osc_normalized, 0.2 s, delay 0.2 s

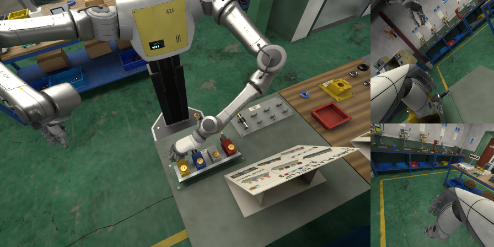R 455 -512 328, 31 -22 -93, -72 -70 -7, 33, tips 15 26 134, 26 75 135, 7 75 135, -11 43 71. L 557 -116 86, 10 -30 -95, -8 95 -31, 34, tips 15 -26 134, 26 -76 135, 7 -76 136, -11 -44 71. Base. Camera 904 -131 880, -54 11 -84, 33 94 -9

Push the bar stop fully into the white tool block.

[0.000, 0.000, 0.000, 0.000, 0.000, 0.000, 0.36, 0.000, 0.000, 0.000, 0.000, 0.000, 0.000, 0.000, 0.000, 0.000, 0.000, 0.000, 0.000, -0.057, 0.195, 0.111, -0.013, -0.010, -0.003, 0.24, 0.000, 0.000, 0.000, 0.000, 0.000, 0.000, 0.000, 0.000, 0.000, 0.000, 0.000, 0.000, 0.000, 0.000, 0.000]
